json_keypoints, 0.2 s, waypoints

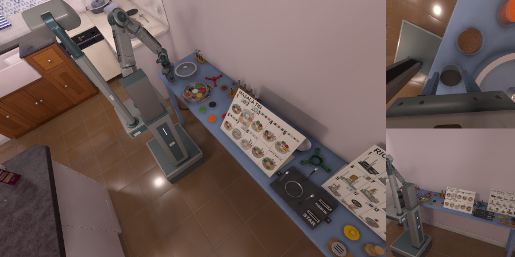R 197 -296 45, 0 0 -100, 50 -87 0, 52. Base. Camera -980 49 993, 54 -18 -82, -54 -82 -18
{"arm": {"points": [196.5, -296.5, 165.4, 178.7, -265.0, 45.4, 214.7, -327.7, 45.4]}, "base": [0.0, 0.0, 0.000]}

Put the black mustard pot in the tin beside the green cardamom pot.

{"arm": {"points": [178.0, -307.6, 195.4, 162.2, -281.1, 75.5, 192.5, -334.0, 75.3]}, "base": [0.6, 0.0, 0.000]}
